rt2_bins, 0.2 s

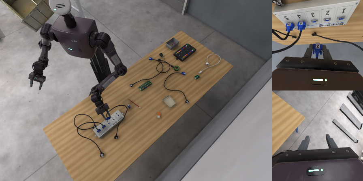R 436 -304 355, 56 -32 -77, 4 -91 41, 58. L 499 321 169, 47 53 -71, -70 71 7, 33. Base. Camera 876 695 1505, -46 -13 -88, -24 97 -2

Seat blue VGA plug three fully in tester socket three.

0 128 128 128 128 128 128 121 133 121 97 122 122 150 255 128 128 128
